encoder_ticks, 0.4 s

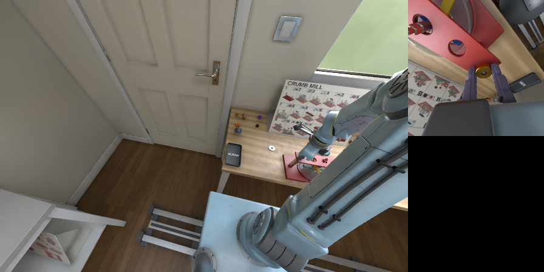R joints 21 18 -6 127 -7 40 87, 402 -163 131, 0 0 -100, -80 60 0, 26. Torso joints 461. Base. Camera 12 202 660, 58 14 -80, 23 -97 0
2284,2252,1984,3497,1967,2504,3043,26,461,0,0,2048

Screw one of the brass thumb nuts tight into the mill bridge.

2161,2255,1821,3511,2052,2504,3529,0,461,0,0,2048
